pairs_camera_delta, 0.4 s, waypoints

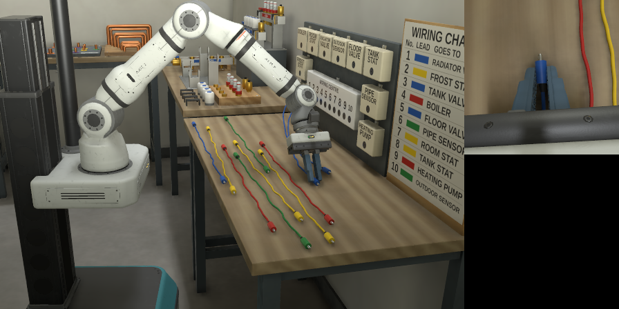R 222 61 1352, 13 96 -25, -97 7 -23, 12. Base. Camera 526, 0 -94 -33

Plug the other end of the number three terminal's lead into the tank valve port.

position x=+0 y=-35 z=+9 grip=-12 | base forward=+0 left=+0 turn_left=+0.0
